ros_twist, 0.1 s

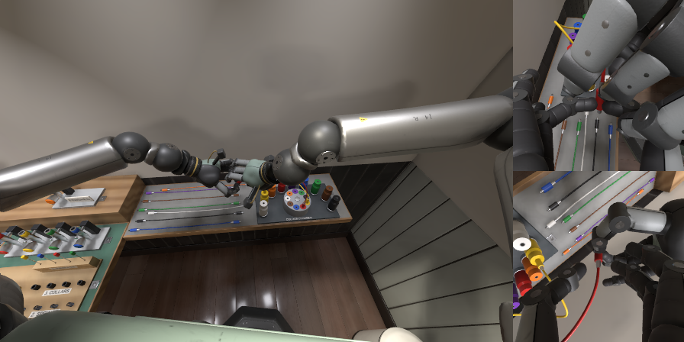R 496 77 1089, 44 52 -73, 5 80 59, 30, tips 0 -24 145, 23 41 147, 0 23 147, -23 41 147. L 510 99 1055, 20 -75 -63, -97 -22 -6, 4, tips 0 13 129, 23 -78 145, 0 -9 130, -23 -78 145. Base. Camera 136 7 1513, 69 6 -72, 8 -100 0

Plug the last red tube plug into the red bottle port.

right_twist: {linear: {x: 0.026, y: 0.024, z: -0.029}, angular: {x: 0.00, y: 0.00, z: 0.00}}
right_gripper: {position: 0.030}
right_thumb: {thumb_x: 0.000, thumb_y: 0.000, thumb_z: 0.000}
right_index: {index_x: 0.000, index_y: 0.000, index_z: 0.000}
right_middle: {middle_x: 0.000, middle_y: 0.000, middle_z: 0.000}
right_ring: {ring_x: 0.000, ring_y: 0.000, ring_z: 0.000}
left_twist: {linear: {x: -0.001, y: 0.004, z: 0.000}, angular: {x: 0.00, y: 0.00, z: 0.00}}
left_gripper: {position: 0.000}
left_thumb: {thumb_x: 0.000, thumb_y: 0.000, thumb_z: 0.000}
left_index: {index_x: 0.000, index_y: 0.000, index_z: 0.000}
left_middle: {middle_x: 0.000, middle_y: 0.000, middle_z: 0.000}
left_ring: {ring_x: 0.000, ring_y: 0.000, ring_z: 0.000}
cmd_vel: {linear: {x: 0.000, y: 0.000}, angular: {z: 0.00}}
